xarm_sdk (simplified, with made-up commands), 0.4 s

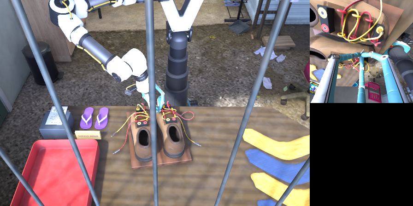R 450 -190 901, 7 31 -95, -97 24 1, 1, tips 0 -8 199, 5 4 199, -4 4 199. Base. Camera 1298 -305 1835, -69 8 -72, 14 99 -2
arm.set_servo_cartesian([450.1, -189.7, 901.0, 179.5, 18.5, -104.2])
arm.set_gripper_position(5)
arm.move_thumb(0.0, -8.2, 199.5)
arm.move_index(5.1, 4.1, 199.3)
arm.move_middle(-4.1, 4.3, 199.5)
base.move(0.0, 0.0, 0.0)

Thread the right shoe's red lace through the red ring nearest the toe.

arm.set_servo_cartesian([449.7, -190.1, 906.0, 179.9, 8.4, -104.0])
arm.set_gripper_position(0)
arm.move_thumb(0.0, -0.9, 197.1)
arm.move_index(-2.7, -1.2, 196.2)
arm.move_middle(3.8, -2.1, 195.9)
base.move(-0.1, 0.0, 0.0)
